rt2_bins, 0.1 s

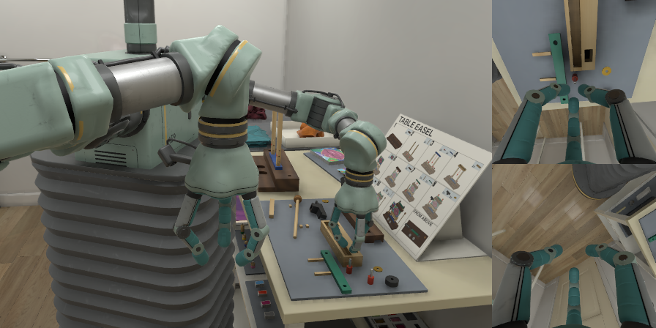R 320 -348 278, 0 0 -100, 70 71 0, 42, tips 0 -29 147, 25 15 146, -25 15 146. L 490 66 87, 0 0 -100, 66 75 0, 16, tips 0 16 146, 14 -8 146, -13 -8 147. Base. Camera 478 -814 571, -25 91 -33, 96 27 2

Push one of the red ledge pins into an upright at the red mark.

0 128 128 128 128 128 128 181 128 128 128 128 128 128 128 128 128 128 128 128 128 128 128 226 128 128 128 128 128 128 128 128 128 128 128 128
